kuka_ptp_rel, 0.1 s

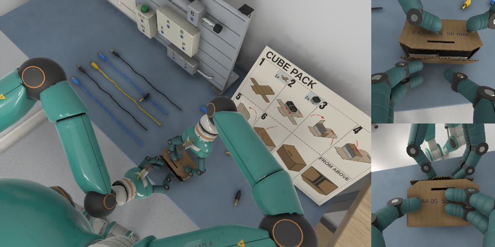R joints 135 89 -110 111 133 -84 -24, 382 -256 68, -45 23 -86, 45 89 0, 31, tips 0 -25 129, 12 23 130, -12 23 131. L joints 141 5 -95 115 -129 84 32, 348 -213 34, 66 -33 -68, -46 -89 -1, 30, tips 0 24 146, 12 -23 146, -12 -23 146. Torso joints 346. Camera 191 -316 798, 40 12 -91, 40 -92 5

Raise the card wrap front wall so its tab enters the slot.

R: PTP_REL {A1 -0.08, A2 -0.03, A3 -0.01, A4 0.10, A5 -0.05, A6 0.14, A7 0.06}
R: GRIP(31.4)
L: PTP_REL {A1 0.04, A2 0.05, A3 -0.10, A4 -0.19, A5 -0.42, A6 -0.07, A7 0.07}
L: GRIP(30.2)
